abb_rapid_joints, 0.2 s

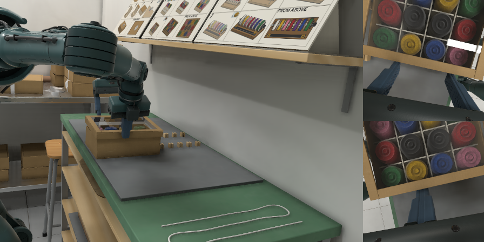R joints 104 74 -114 124 -83 60 -34, 383 -240 91, 11 35 -93, 98 -18 5, 0. L joints 94 14 -97 94 -84 70 -21, 427 -57 106, 0 -23 -97, -98 18 -4, 80. Torso joints 388. Base. Camera -95 -1114 369, 60 77 -22, 79 -60 9
T_ROB_R: MoveAbsJ [104.3,74.1,-113.8,123.8,-83.1,59.9,-34.1], vmax, fine, tool0;
T_ROB_R: g_MoveTo 0.0;
T_ROB_L: MoveAbsJ [93.7,13.5,-96.9,93.9,-84.4,70.4,-20.9], vmax, fine, tool0;
T_ROB_L: g_MoveTo 79.6;
Set_torso [387.9];
Set_base [0.0,0.0,0.0];

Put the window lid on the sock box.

T_ROB_R: MoveAbsJ [103.7,71.7,-113.5,123.2,-81.7,58.5,-33.3], vmax, fine, tool0;
T_ROB_R: g_MoveTo 0.3;
T_ROB_L: MoveAbsJ [91.4,14.0,-96.0,93.9,-84.2,66.8,-21.6], vmax, fine, tool0;
